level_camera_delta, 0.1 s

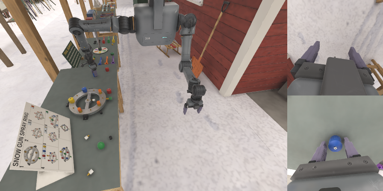R -546 803 1203, 1 100 0, -64 0 77, 54. L 332 784 643, 0 100 0, -100 0 -8, 94. Base. Camera 832, -2 69 73, 100 3 0

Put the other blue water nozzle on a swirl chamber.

R500502500500500500479 L500500500
